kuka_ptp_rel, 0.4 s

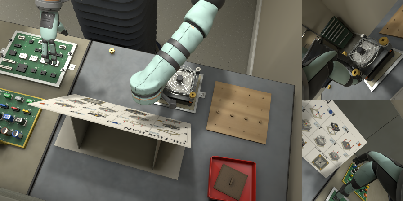R joints 122 25 -119 104 -126 59 -81, 462 15 244, 0 0 -100, 100 0 0, 81, tips 13 -10 103, 18 89 104, 3 90 105. L joints 60 45 -68 62 145 -138 -105, 440 311 96, 0 -1 -100, 100 -10 0, 18, tips 13 -23 104, 20 -53 105, 5 -53 105. Torso joints 375. Base. Camera 841 386 933, -38 -10 -92, -25 97 0

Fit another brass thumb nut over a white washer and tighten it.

R: PTP_REL {A1 0.07, A2 0.08, A3 0.00, A4 0.21, A5 -0.12, A6 0.04, A7 0.15}
L: PTP_REL {A1 -7.33, A2 8.92, A3 7.10, A4 3.54, A5 1.29, A6 27.78, A7 21.72}
L: GRIP(20.4)
L: SET_thumb({thumb_x 0.5, thumb_y -1.1, thumb_z 0.0})
L: SET_index({index_x 0.2, index_y -1.0, index_z 0.1})
L: SET_middle({middle_x 0.0, middle_y -1.7, middle_z 0.0})
